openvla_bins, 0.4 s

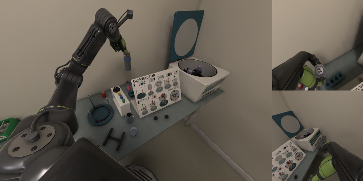R 464 134 281, -52 -2 85, 77 -43 46, 96, tips 15 -12 123, 21 106 124, 4 106 125, -13 107 122, -28 104 102. L -61 -234 563, 40 55 74, 36 64 -68, 37, tips 17 -18 125, 24 -71 125, 6 -71 125, -10 -43 56, -22 -41 51. Base. Head 30 44. Camera 1432, 0 -72 -69

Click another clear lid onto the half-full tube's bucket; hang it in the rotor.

128 128 128 128 128 128 255 128 128 128 128 128 128 128 128 128 128 128 128 128 128 128 128 127 127 128 128 129 59 128 128 128 128 128 128 128 128 128 128 128 128 128 128 128 128 128 128 128 128
